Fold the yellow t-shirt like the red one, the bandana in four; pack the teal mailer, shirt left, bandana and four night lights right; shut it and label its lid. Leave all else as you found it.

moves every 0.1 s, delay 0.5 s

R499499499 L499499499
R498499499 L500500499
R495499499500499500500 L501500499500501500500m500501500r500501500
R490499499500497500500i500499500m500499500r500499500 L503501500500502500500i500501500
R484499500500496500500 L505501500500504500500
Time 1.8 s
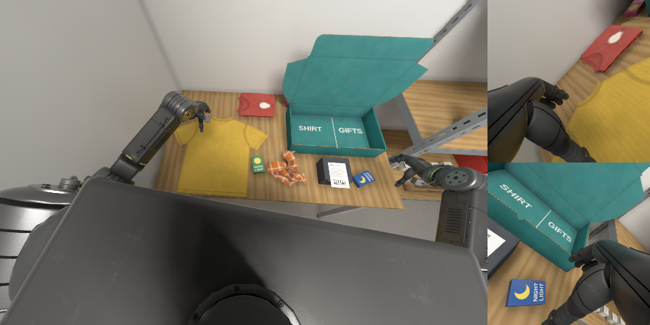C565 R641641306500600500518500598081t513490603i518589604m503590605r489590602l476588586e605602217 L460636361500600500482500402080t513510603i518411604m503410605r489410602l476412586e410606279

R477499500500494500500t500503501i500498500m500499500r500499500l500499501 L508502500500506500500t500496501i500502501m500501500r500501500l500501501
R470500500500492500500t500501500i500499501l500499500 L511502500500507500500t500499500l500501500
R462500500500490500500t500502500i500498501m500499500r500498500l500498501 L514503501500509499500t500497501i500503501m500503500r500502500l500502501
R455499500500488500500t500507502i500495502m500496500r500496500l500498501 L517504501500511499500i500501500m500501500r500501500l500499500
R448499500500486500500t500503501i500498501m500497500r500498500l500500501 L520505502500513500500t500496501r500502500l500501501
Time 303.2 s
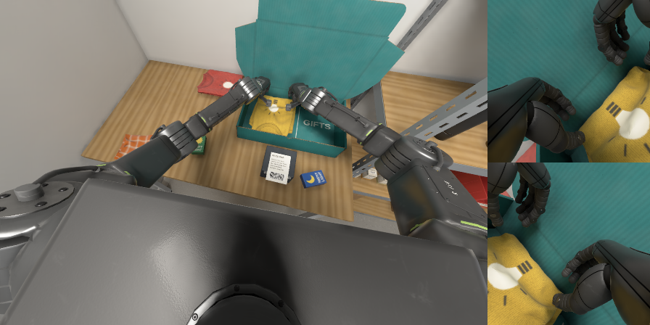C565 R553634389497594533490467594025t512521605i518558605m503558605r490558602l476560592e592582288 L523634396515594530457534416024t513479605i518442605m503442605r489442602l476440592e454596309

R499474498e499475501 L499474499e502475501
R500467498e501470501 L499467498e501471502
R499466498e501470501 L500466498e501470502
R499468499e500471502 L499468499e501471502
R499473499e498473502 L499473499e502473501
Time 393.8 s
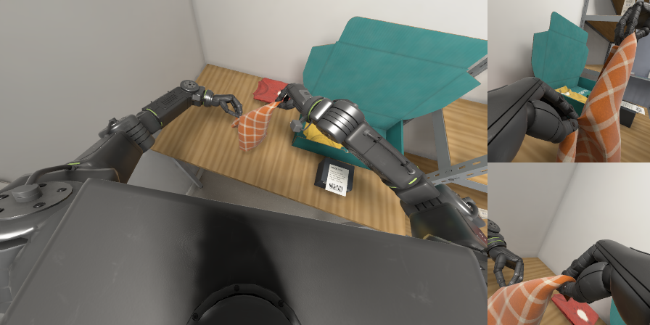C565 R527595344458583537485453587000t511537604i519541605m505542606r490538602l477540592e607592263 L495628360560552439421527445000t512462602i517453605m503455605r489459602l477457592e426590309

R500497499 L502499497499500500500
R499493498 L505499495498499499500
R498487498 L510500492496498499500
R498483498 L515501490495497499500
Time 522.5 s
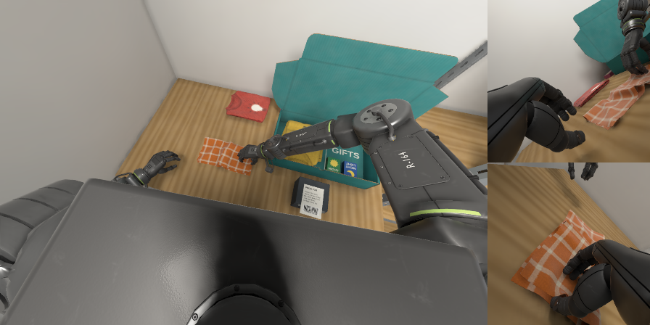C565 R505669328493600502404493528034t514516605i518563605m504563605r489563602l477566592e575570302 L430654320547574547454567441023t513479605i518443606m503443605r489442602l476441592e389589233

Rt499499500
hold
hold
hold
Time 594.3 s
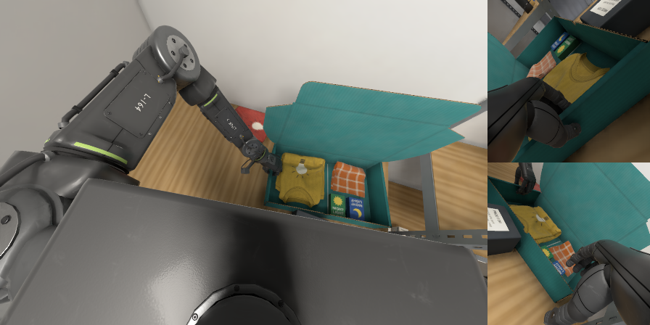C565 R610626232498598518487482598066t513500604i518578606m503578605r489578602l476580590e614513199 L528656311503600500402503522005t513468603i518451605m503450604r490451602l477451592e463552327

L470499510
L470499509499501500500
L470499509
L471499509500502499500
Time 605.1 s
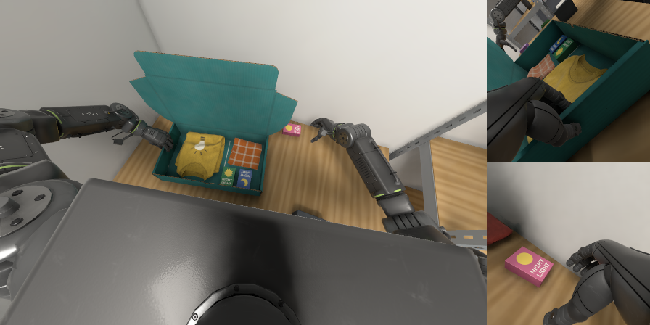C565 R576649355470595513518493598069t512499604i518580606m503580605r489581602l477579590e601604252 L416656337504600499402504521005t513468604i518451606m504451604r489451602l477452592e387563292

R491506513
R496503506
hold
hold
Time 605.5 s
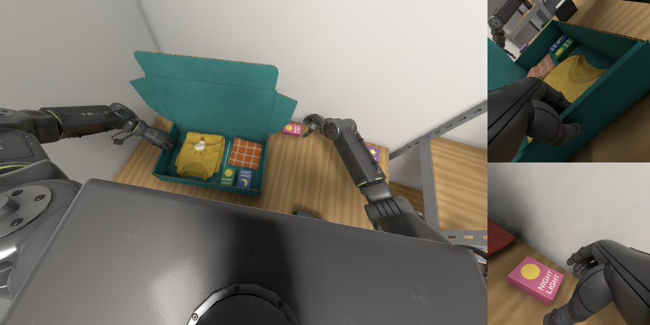C565 R570653364468594512520494598071t512498604i518582606m503581605r489582602l477582589e593606261 L416656337504600499402504521005t513468604i518451606m504451604r489451602l477452592e387563292

hold
R500501500
R499503501
R497506502
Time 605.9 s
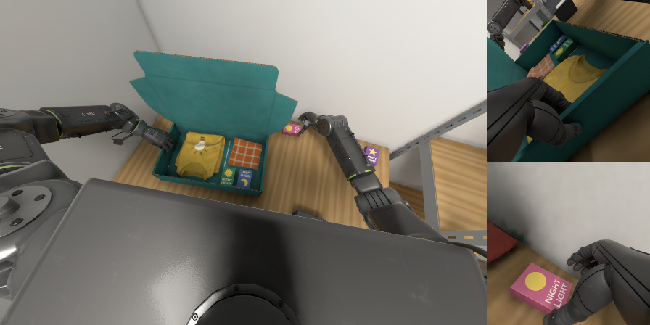C565 R567655368468594512521495598072t512497604i518582606m503581605r489582602l477582589e588606266 L416656337504600499402504521005t513468604i518451606m504451604r489451602l477452592e387563292

R495509503t500501500
R494511504i500499500
R494513504
R496514503 Li499509496l501502499
R496514502501500501500
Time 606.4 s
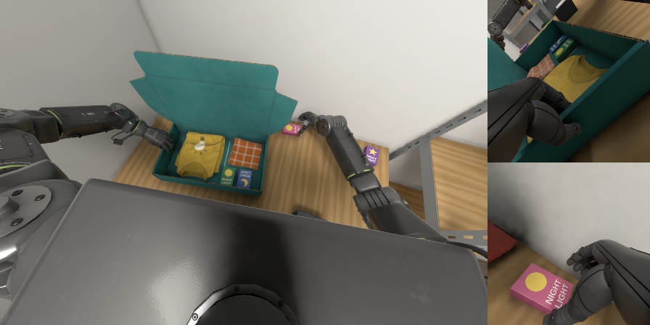C565 R566656369468594512521495598072t512497604i518582606m503581605r489582602l477582589e588606267 L416656337504600499402504521005t513468604i518451606m504451604r489451602l477452592e387563292

R498515501
R498514501 Lr501502499l501500500
R499512500
R500508499
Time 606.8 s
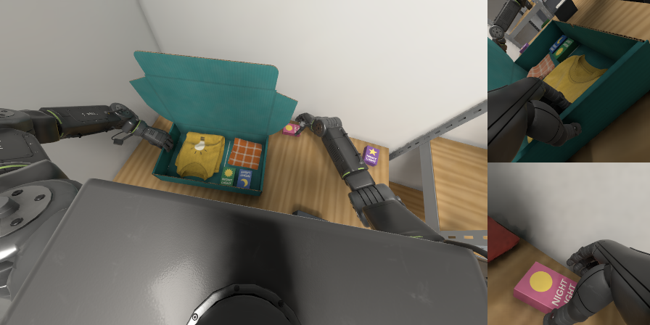C565 R564660371468594512521495598071t512498604i518581606m503581605r489582602l477582589e585606269 L416656337504600499402504521005t513468604i518451606m504451604r489451602l477452592e388563292

R501504499
hold
hold
R500499499t500503500i500498500m500498500r500497500l500498501
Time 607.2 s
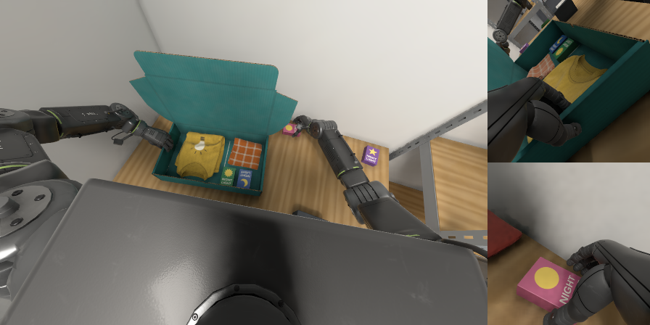C565 R563665371467594512521495598071t512498604i518581606m503581605r489582602l477582589e582607271 L416656337504600499402504521005t513468604i518451605m504451604r489451602l477452592e387563292

Ri500499500m500499500r500496500l500497501
Rt500509501i499496501m500498500
Rt500501500i499500500m501500500
Rt500505500i500498500m500498500r500497500l500497501 Ll499500500
Rt500500499i500502499
Rt500502500i500498500m500495500r500497500l500497501
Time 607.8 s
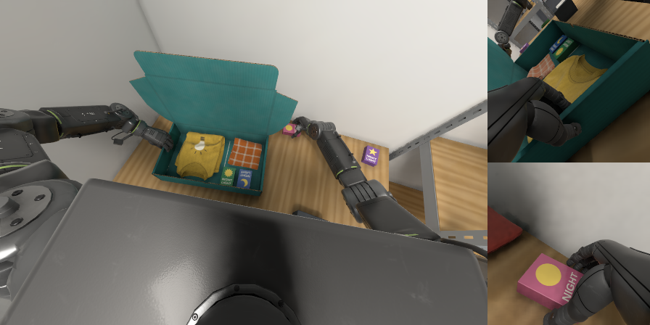C565 R563667372467594512521494598070t512499604i518580606m503581605r489581602l477582589e581607271 L416656337504600499402504521005t513468604i518451605m504451604r490451602l478452592e387563292

Ri500497500m500495500
Ri500496500m500496500
Ri500497500
Rt500505500i500499500r500496500l500497501
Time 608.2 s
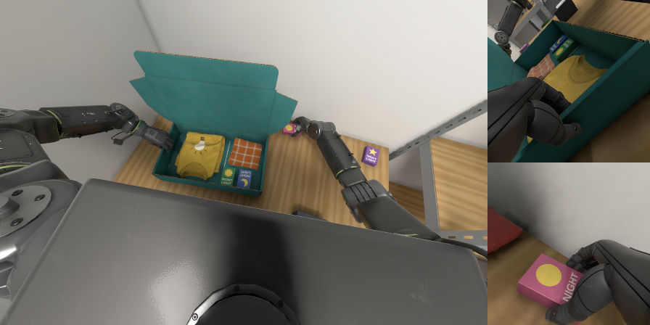C565 R563667372467594512521494598061t513505605i517578606m503579605r489576602l477577590e581607272 L416656337504600499402504521005t513468604i518451605m504451604r490451602l477451592e388563292

Rt500501500i500499500m500498500r500498500
Rt500502500i500497500m500496500r500497500l500497500
Rt500498500i500496500r501500500
Rt500501500i500501500m500500499l500498500
Rt500509500i500499500m500499500r500499500
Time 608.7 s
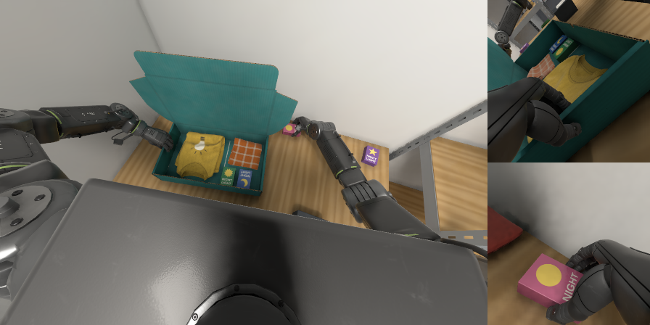C565 R563667372467594512521494598056t513506605i517574606m503574605r489574602l477575591e581607272 L416656337504600499402504521005t513468604i518451605m504451604r490451602l477451592e388563292

Rt501517499i500494500m500498500r500498500
Rt501518498i500492500m500495500l500499500
Ri500491500m500494499r500497500
Rt500517497i500490499m500492498l500498500
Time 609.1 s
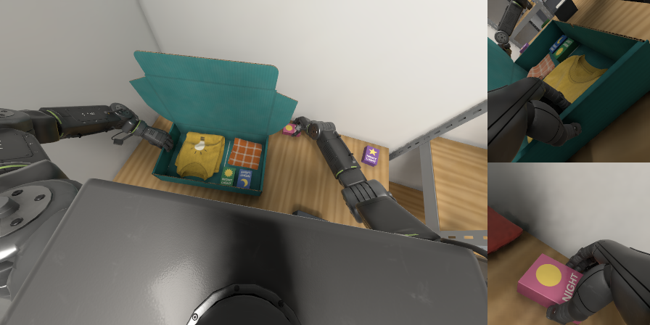C565 R563667372467594512521494598054t513506605i517572606m503571606r490572602l477572592e581607272 L416656337504600499402504521005t513468604i518451605m504451604r490451602l477451592e388563292

hold
Rm500493499r500497500l500498500
hold
hold
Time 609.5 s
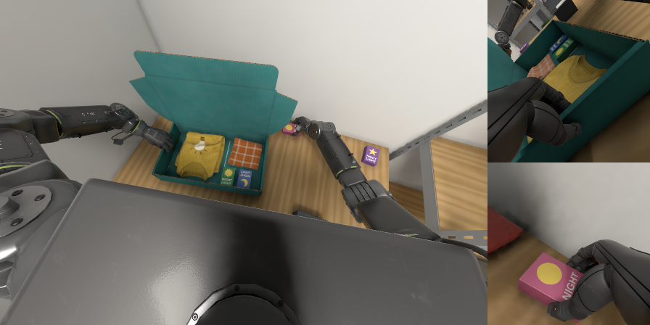C565 R563667372467594512521494598050t513510605i517572606m503572605r490572602l477571592e581607272 L416656337504600499402504521005t513468604i518451605m504451604r490451602l477451592e388563292

R501497498
R501495498
R502490497t499519498l500498500
R503486496
R505480494
R506476492
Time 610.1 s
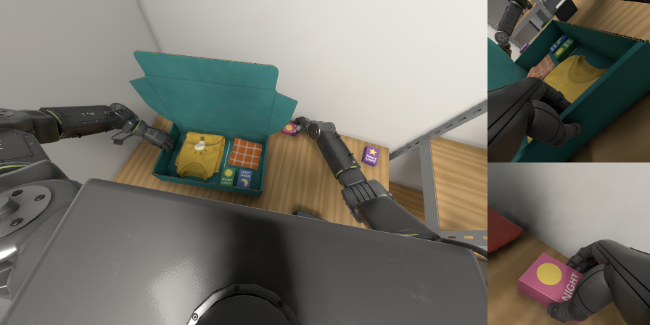C565 R563667372467594512521494598050t513508604i517571605m503571605r490571602l477570592e581607271 L416656337504600499402504521005t513468604i518451605m504451604r490451602l477451592e388563292

R506473489500500499500
R508472486500499499500
R510472480500496499500t498519498m501495500l501498500
R514473475500493499500
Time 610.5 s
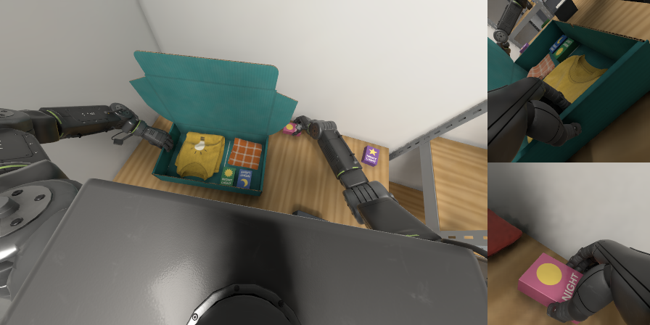C565 R563665371467594513521494598050t513508605i517571605m503571605r490570602l477569591e582607270 L416656337504600499402504521005t513468604i518451605m504451604r490451602l477451592e388563292

R516474467501490499500
R518476461501488499500
R517478456501488500500 Lt501486494i499508497m499504498r500501500l500501500
R516480455501488500500
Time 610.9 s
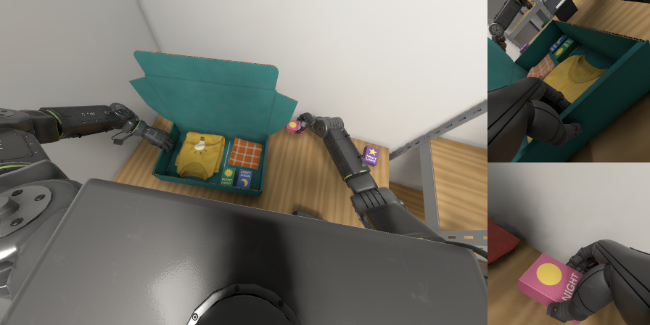C565 R565657368468594512521494598050t513508605i517571605m503571605r490570602l477569591e587607266 L416656337504600499402504521005t513468604i518451605m504451604r490451602l477451592e387563292

R513482456501488499500
R509485458501488499500
R503488463500487499500 Lm501503499r500503499l501502500
R497491467500487500500e520481482
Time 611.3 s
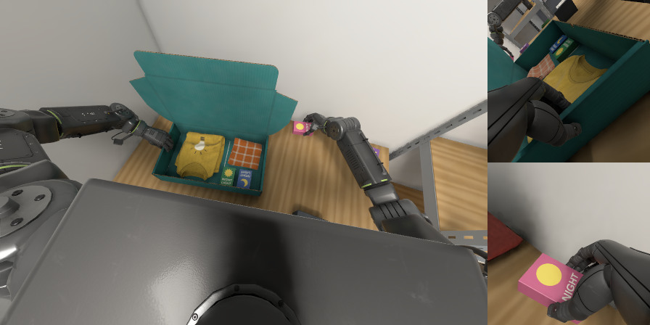C565 R570648359469594511512493599050t513508605i517571605m504571605r490570602l477569591e597605257 L416656337504600499402504521005t513468604i518451605m504451604r490451602l477451592e387563292

R492492472499486500500
R489494474499485501500
R487494476499484501500
R485495478500484501500
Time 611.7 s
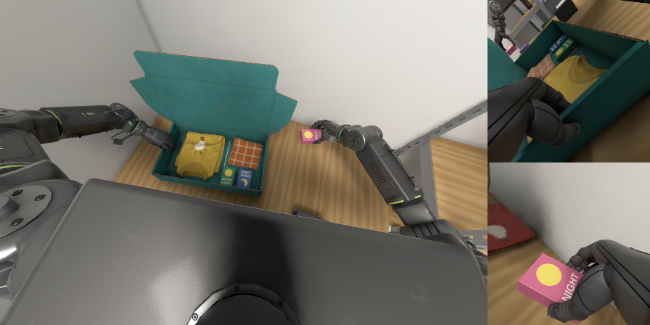C565 R574642346469595508500491600050t513508605i517571605m504571605r490570602l477569591e608599245 L416656337504600499402504521005t513468603i517451605m503451604r489451603l476452592e387563292

R483494479500484500500
R482495480500485500500
R480495481499485500500
R480496482499485500500
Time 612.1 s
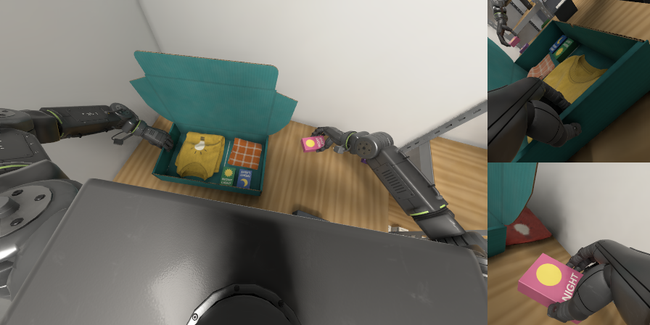C565 R572639335469595503483492598050t513508605i517571605m504571605r490570602l477569591e614594240 L416656337504600499402504521005t513468603i517451605m504451604r489452602l477452592e387563292

R478496483499484501500
R477496483500484501500
R476496484500484501500
R476496484500485500500
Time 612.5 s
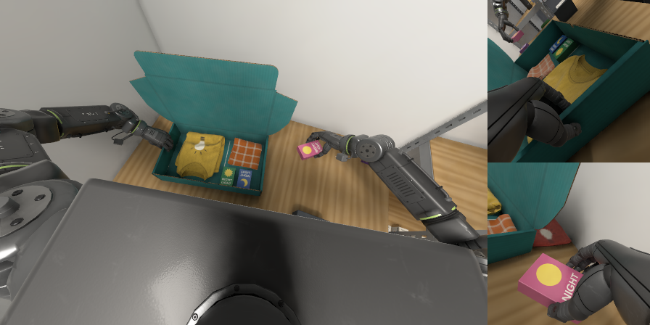C565 R567637327469595497465492593050t513508605i517571605m504571605r490570602l477569591e616591238 L416656337504600499402504521005t513468603i517451605m504451604r489452602l477452592e387563292

R475497485499485500500
R475498486499485500500
R474498487499484500500
R474498487500485500500
